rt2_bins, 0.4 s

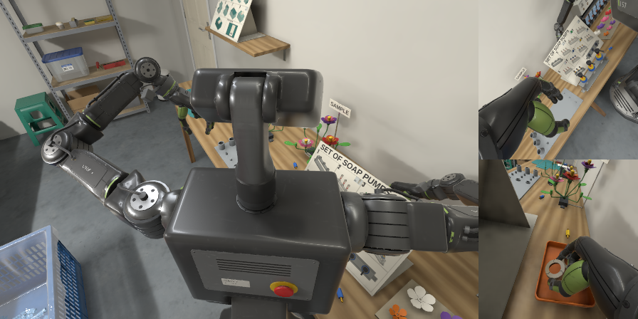R 408 -430 57, -15 36 -92, 92 39 0, 23, tips 15 21 124, 15 72 125, 7 45 62, -10 43 56, -22 42 51. L 379 219 406, 0 0 -100, -16 99 0, 41, tips 15 -19 124, 23 -75 126, 7 -75 126, -10 -41 66, -21 -39 59. Base. Camera -269 -43 849, 75 16 -65, 14 -99 -9

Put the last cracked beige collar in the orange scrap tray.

0 129 129 104 128 128 128 234 127 126 128 128 130 128 128 128 128 128 128 128 128 128 128 128 128 128 128 128 128 147 128 128 128 128 128 128 128 128 128 128 128 128 128 128 128 128 128 128
